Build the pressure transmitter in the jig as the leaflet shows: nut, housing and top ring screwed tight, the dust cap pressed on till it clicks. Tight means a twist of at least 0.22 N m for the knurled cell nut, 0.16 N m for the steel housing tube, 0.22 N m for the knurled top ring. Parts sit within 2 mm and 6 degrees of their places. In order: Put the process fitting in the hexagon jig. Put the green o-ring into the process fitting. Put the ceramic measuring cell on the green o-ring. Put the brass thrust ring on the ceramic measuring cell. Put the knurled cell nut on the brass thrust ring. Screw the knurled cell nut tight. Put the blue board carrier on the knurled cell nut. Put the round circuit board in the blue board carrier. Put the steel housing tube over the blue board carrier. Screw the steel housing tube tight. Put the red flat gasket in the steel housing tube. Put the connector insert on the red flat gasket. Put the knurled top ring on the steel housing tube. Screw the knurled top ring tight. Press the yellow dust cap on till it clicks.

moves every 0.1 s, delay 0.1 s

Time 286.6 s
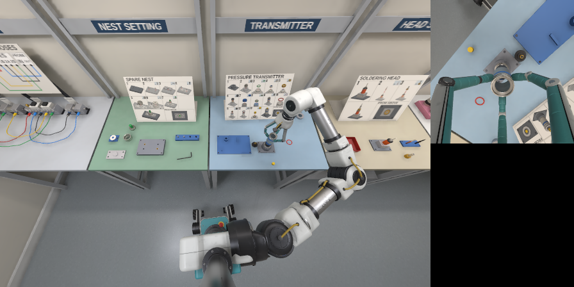C564 R578690359499600501475498597039t500474698i523514699m478513699e625650289

R498505499
R498506499t500525493i463480484
R499505499
R499505499
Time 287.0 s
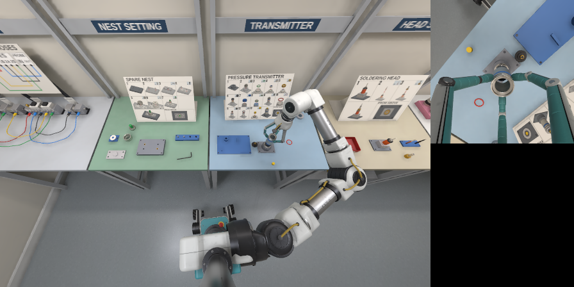C564 R578693359499600501475498597039t500474698i523514700m478513699e625650288

R499505498
R499506498m536481484
R499506498
R499506499
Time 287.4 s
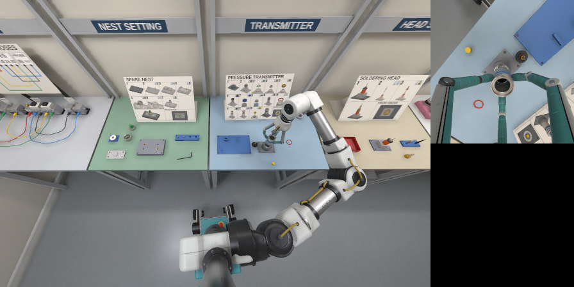C564 R578695359499600501475498597039t500474698i523514700m478513699e626651288

R499505499
R499505499
R499505499
R499506498
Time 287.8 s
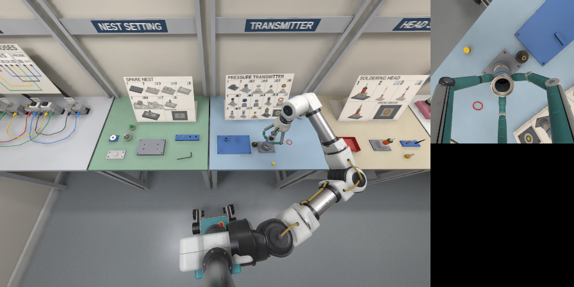C564 R578698359499600501475498597039t500474698i523514700m478513699e626652287

R499506498
R499505498
R499505499
R498505499
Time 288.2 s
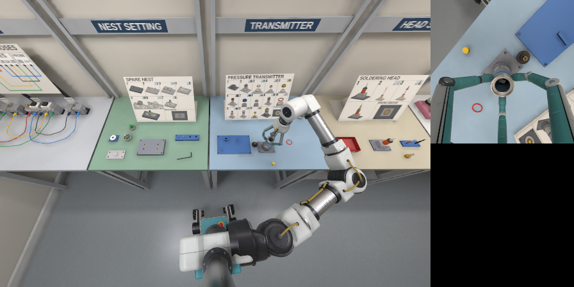C564 R578700359499600501475498597039t500474698i523514700m478513699e626653287

R498506499
R499505499
R499504499
R499502499
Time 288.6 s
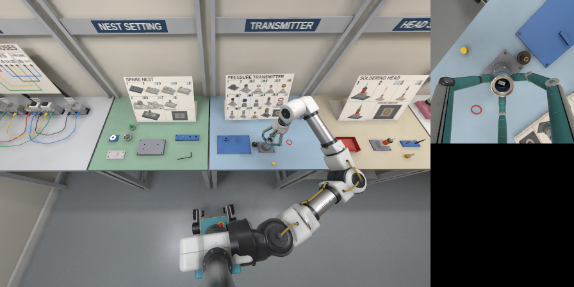C564 R578703359499600501475498597039t500474698i523514700m478513699e626653287

hold
R498500499
hold
R499498499
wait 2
Rt500524493i463481483m536482484
hold
